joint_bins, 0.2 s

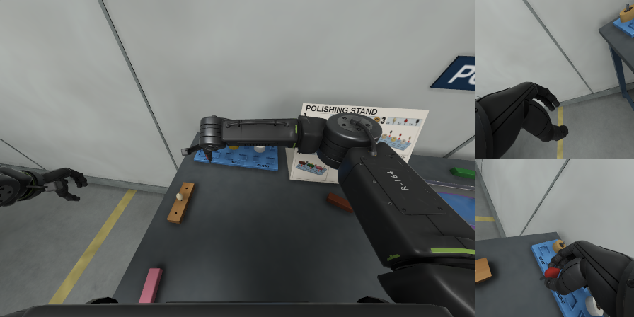R joints 88 8 -95 92 52 -71 73, 527 106 128, 0 0 -100, 95 33 0, 14, tips 12 27 104, 20 53 105, 5 53 105, -9 36 47, -18 35 43. L joints 104 112 -106 128 61 -61 41, 373 471 142, 0 0 -100, -95 -32 0, 35, tips 12 -15 104, 20 -63 105, 5 -63 105, -8 -34 56, -18 -33 50. Torso joints 737. Base. Head 0 48. Camera 132 2 555, 67 0 -74, 0 -100 0

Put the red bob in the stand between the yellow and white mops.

128 138 130 123 130 126 125 0 128 128 128 128 128 128 128 128 128 128 128 128 128 128 128 128 128 127 128 128 129 128 111 128 128 128 128 128 128 128 128 128 128 128 128 128 128 128 129 128 128 128 128 128
